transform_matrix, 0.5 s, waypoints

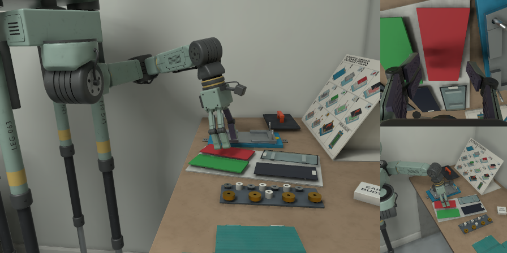R 513 268 52, 26 4 -97, -16 99 0, 72. Base. Camera 953 -424 339, -61 74 -29, 78 63 -4
matrix: -0.953 -0.159 0.257 0.513 -0.154 0.987 0.040 0.268 -0.260 -0.002 -0.966 0.052; gripper: 0.072
base: 0.000 0.000 0.000

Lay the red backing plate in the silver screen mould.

matrix: -0.953 -0.159 0.257 0.514 -0.154 0.987 0.040 0.268 -0.260 -0.002 -0.966 0.029
